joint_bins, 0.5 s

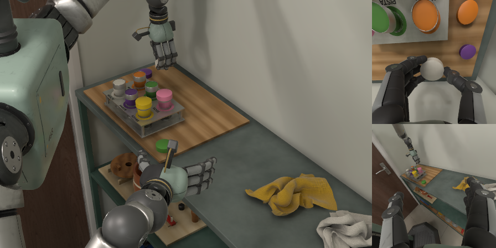R joints 14 40 0 140 -72 10 166, 386 -44 318, 15 94 -30, 97 -19 -13, 126, tips 0 -75 145, 23 74 147, 0 74 147, -23 74 147. L joints 126 43 117 85 39 29 76, 278 736 119, 2 0 -100, -51 86 -1, 42, tips 0 27 144, 23 -23 145, 0 -33 147, -23 -24 146. Torso joints 807. Base. Camera 481 -1030 1122, -6 81 -58, 100 6 -2

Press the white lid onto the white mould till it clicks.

128 128 128 128 128 128 128 255 128 128 128 128 128 128 128 128 128 128 128 128 147 99 80 209 148 101 85 56 128 128 128 128 128 128 128 128 128 128 128 128 128 128 128 128
